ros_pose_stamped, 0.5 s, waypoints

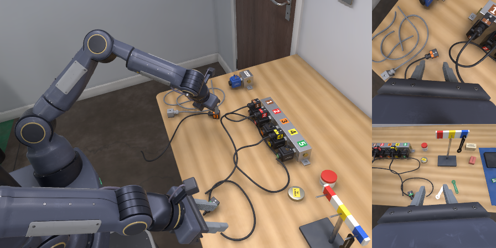R 451 -331 224, 71 -1 -71, 0 -100 0, 46. L 658 159 93, 36 32 -88, 46 -88 -13, 46. Camera 351 -639 835, 17 70 -69, 92 -37 -15
right_pose: {position: {x: 0.4512, y: -0.3305, z: 0.2241}, orientation: {x: 0.924, y: -0.001, z: 0.383, w: 0.003}}
right_gripper: {position: 0.0456}
left_pose: {position: {x: 0.6581, y: 0.1589, z: 0.0929}, orientation: {x: -0.944, y: -0.218, z: -0.217, w: 0.119}}
left_gripper: {position: 0.0458}

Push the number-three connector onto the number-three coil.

right_pose: {position: {x: 0.4513, y: -0.3306, z: 0.2241}, orientation: {x: 0.924, y: -0.001, z: 0.383, w: 0.003}}
left_pose: {position: {x: 0.6598, y: 0.1515, z: 0.0919}, orientation: {x: -0.979, y: 0.067, z: -0.185, w: -0.055}}
